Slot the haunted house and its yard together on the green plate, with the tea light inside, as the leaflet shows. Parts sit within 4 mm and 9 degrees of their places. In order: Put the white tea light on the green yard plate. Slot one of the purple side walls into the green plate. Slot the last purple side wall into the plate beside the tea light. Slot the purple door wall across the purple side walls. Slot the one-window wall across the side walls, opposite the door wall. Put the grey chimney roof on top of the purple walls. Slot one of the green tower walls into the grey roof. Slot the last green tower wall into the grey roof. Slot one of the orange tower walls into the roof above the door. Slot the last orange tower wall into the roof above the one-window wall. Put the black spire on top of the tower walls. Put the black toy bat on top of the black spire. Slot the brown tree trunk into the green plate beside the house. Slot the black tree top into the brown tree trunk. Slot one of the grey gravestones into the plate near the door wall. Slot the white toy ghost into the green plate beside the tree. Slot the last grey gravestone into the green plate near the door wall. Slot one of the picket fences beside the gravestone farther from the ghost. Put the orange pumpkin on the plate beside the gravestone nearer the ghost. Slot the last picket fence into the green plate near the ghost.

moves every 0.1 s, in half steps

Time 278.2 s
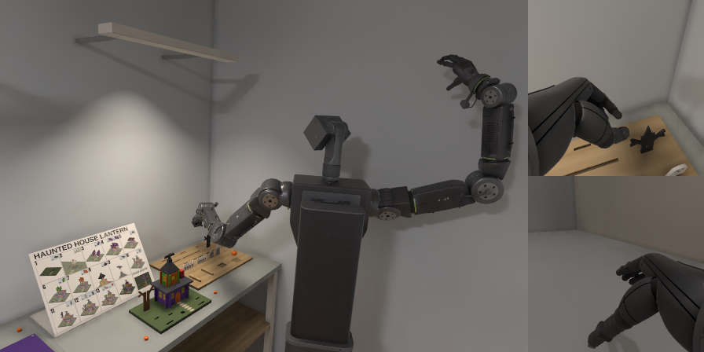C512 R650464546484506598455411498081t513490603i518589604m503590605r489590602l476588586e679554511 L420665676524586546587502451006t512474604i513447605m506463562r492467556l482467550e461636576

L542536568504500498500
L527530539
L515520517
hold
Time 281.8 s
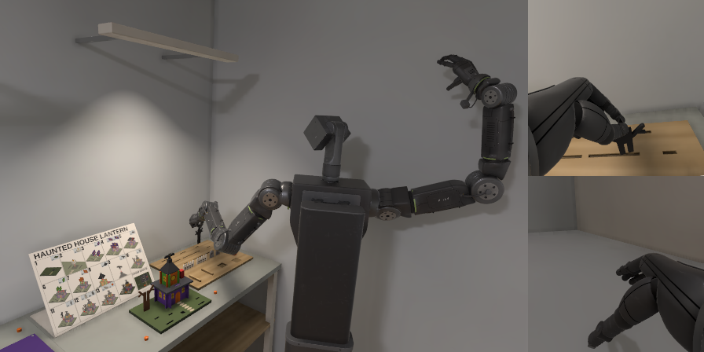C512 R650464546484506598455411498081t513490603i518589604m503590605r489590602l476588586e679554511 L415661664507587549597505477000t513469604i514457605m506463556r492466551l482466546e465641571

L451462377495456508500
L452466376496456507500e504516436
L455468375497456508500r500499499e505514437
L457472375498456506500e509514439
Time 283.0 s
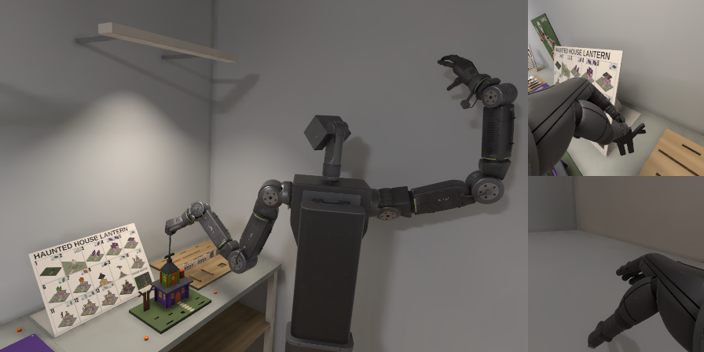C512 R651464546484506598455411498081t513490603i518589604m503590605r489590602l476588586e679554511 L395648600467586539588513546000t513469604i514457605m506463556r492465550l482466545e482653556

L483488365502462501500e538510515
L486490364503462502500e529508514
L487492365504464501500e525504524
L490494365504464501500e523498546
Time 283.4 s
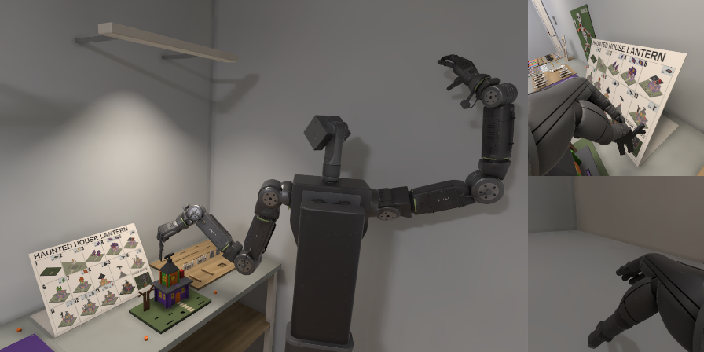C512 R650464546484506598455411498081t513490603i518589604m503590605r489590602l476588586e679554511 L392645577458585533576512564000t513469604i514457605m506463556r492465550l482466545e488655559

L492496366504466498500e515490565
L496500366505466496500e504484574
L499504366505466496500e490476577
L503512366506468494500e479470577
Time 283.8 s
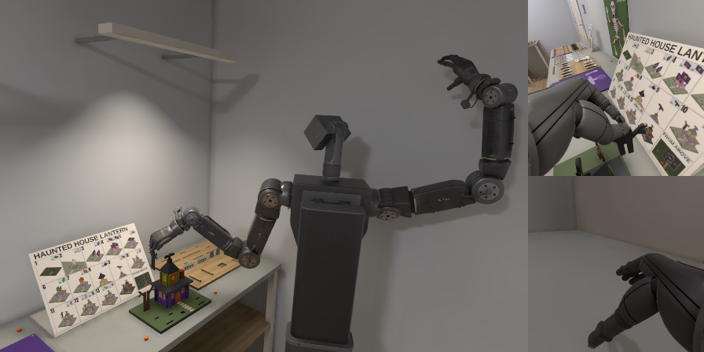C512 R651464546484506598455411498081t513490603i518589604m503590605r489590602l476588586e679554512 L391645557454584529564509576000t513469604i514457605m506463556r492465550l482466545e489653569

L505518372506470494500e466464574
L505530389506474494500e465462565
L506538413505480496500e470466554
L504546446502488497500e486478536
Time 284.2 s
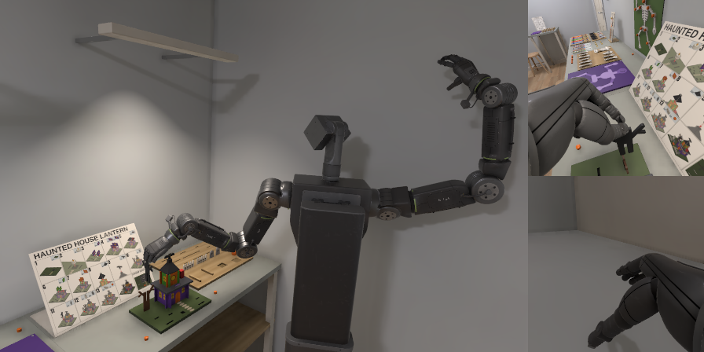C512 R650464546484506598455411498081t513490603i518589604m503590605r489590602l476588586e679554512 L392649536452584525551504586000t513469604i514457605m506463556r492465550l482466545e483647580

L503546473e500492519
L501534491e507498507
L501518498498498499500e506500502
hold
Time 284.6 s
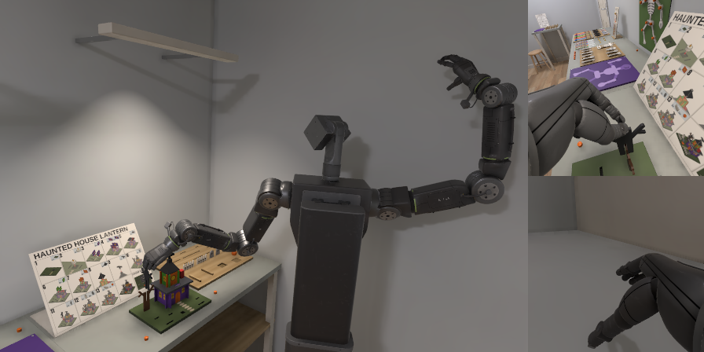C512 R650464546484506598455411498081t513490603i518589604m503590605r489590602l476588586e679554512 L393654534452584524550504587000t513469604i514457605m506463556r492465550l482466545e484646582

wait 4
L499500502
L499502502
Lt502494498i501504498
hold
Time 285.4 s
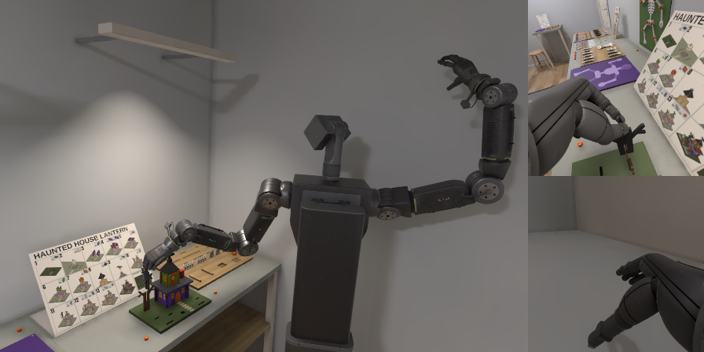C512 R650464546484506598455411498081t513490603i518589604m503590605r489590602l476588586e679554512 L392654534452585524550504587000t513469604i514457605m506463556r492465550l482466545e484646582

hold
hold
L497500501497498501500
L497502501495498504500
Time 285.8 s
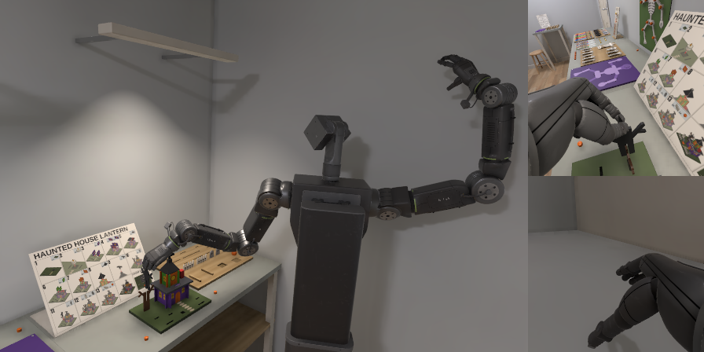C512 R650464546484506598455411498081t513490603i518589604m503590605r489590602l476588586e679554512 L392655534452585523549504587000t514468604i514456605m506463556r492465550l482466545e484646582

L499504502493498503500
L499504502495498504500
L499506502
L500508500
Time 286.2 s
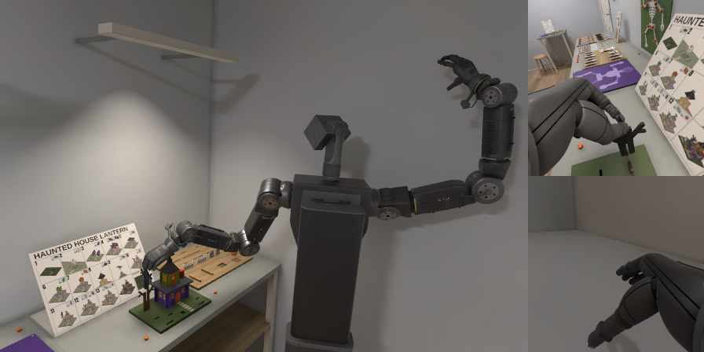C512 R650464546484506598455411498081t513490603i518589604m503590605r489590602l476588586e679554512 L392655534450584520548508587000t514468604i514456605m506463556r492465550l482466545e486646583

L500514500
L500522500
L498534499
L500544500
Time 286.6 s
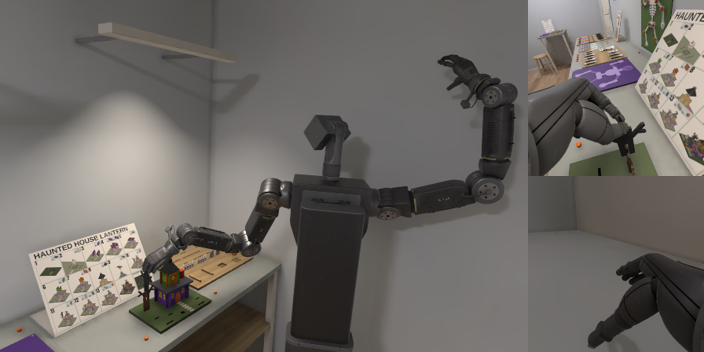C512 R650464546484506598455411498081t513490603i518589604m503590605r489590602l476588586e679554512 L392659534450584520548508587000t514468604i514456605m506463556r492465550l482466545e487647583

L500546500
L500544500
L500536500
L500528500
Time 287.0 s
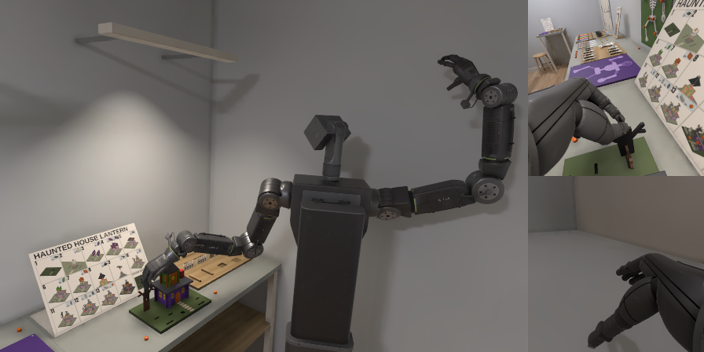C512 R651464546484506598455411498081t513490603i518589604m503590605r489590602l476588586e679554512 L392666534450584520548508587000t514468604i514456605m506463556r492465550l482466545e489648582

L500518500
hold
hold
hold
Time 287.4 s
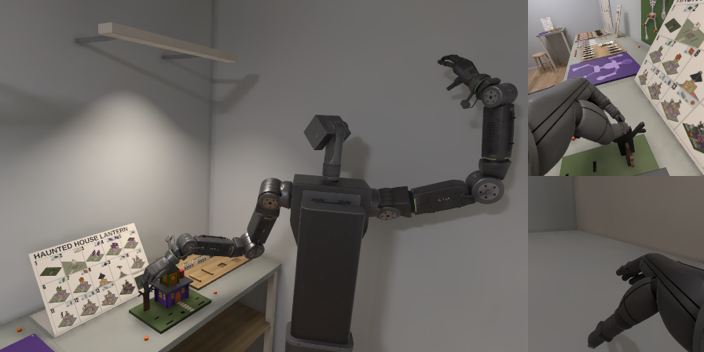C512 R651464546484506598455411498081t513490603i518589604m503590605r489590602l476588586e679554512 L392668534450584520548508587000t514468604i514456605m506463556r492465550l482466545e490648582

L499518497498500499500
L499536497498502499500
L499548497
L500546500498502499500t500496499i500504499
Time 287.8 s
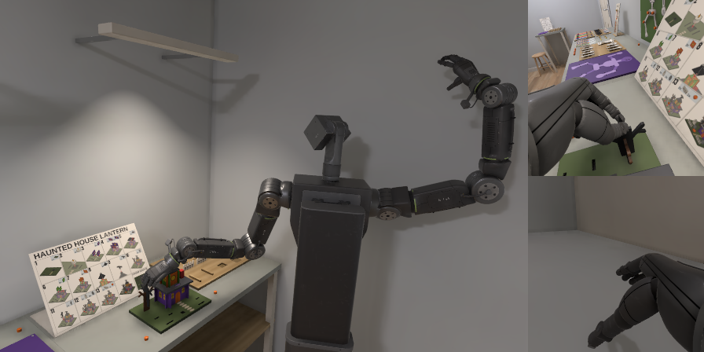C512 R651464546484506598455411498081t513490603i518589604m503590605r489590602l476588586e679554512 L392673534450584520549508587000t514468604i514456605m506463556r492465550l482466545e491649581

L500530500t500499500i500501500
Lt500501500i500499500
Lt500501500
Lt500502500i500498500
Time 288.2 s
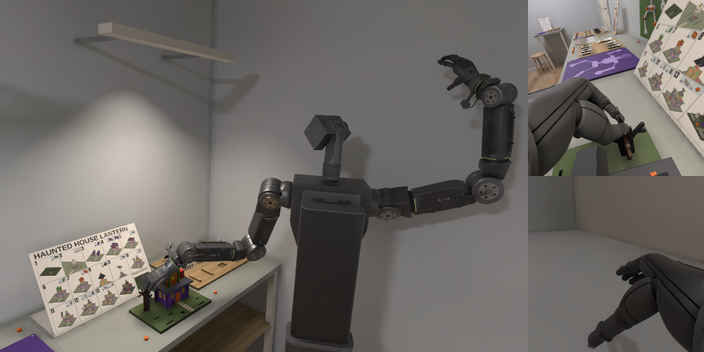C512 R651464546484506598455411498081t513490603i518589604m503590605r489590602l476588586e679554512 L392676534451585520549509587000t513470604i514455605m506463556r492465550l482466545e492649580

L498498499t500503500i500497500
Li500497500
L498494499t500502500i499495500m500500502r500500502l500500501
L500490500i499495500m500501503l500500502
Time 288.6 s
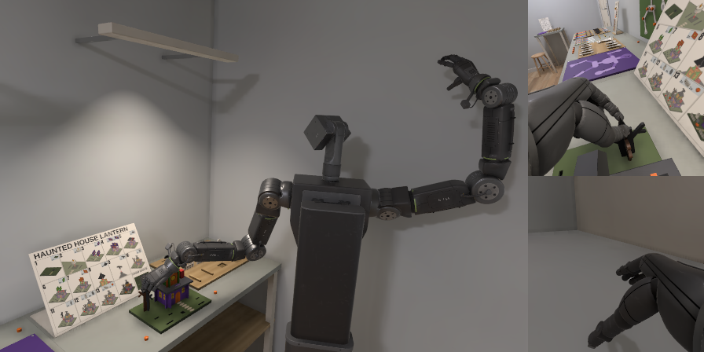C512 R651464546484506598455411498081t513490603i518589604m503590605r489590602l476588586e679554512 L392676534451585519549509587003t513472604i514451605m506463556r492465550l482466545e492649580

L500474500t500501501m500501503
L500454500m500501503r500500502
L500428500m500500502l500500501
L499410502m500500502r500500502l500500501
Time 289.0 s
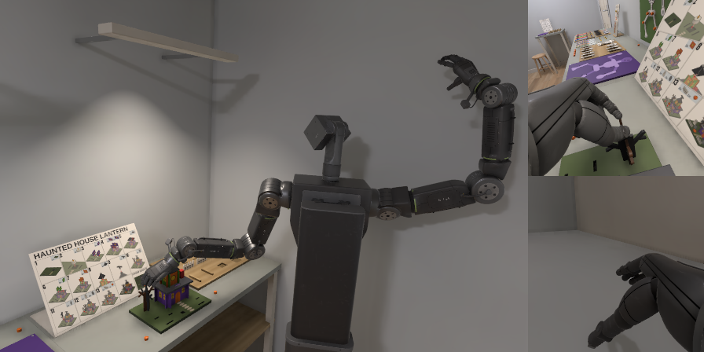C512 R651464546484506598455411498081t513490603i518589604m503590605r489590602l476588586e679554512 L392669534451585519549509587005t513473605i513448605m506464560r492465552l482466547e490648581

L495410508502502501500l500500501
L488424518502504504500m500499501r500500502l500500501
L473442545505510508500m499499501e482490510
L459458574508516513500
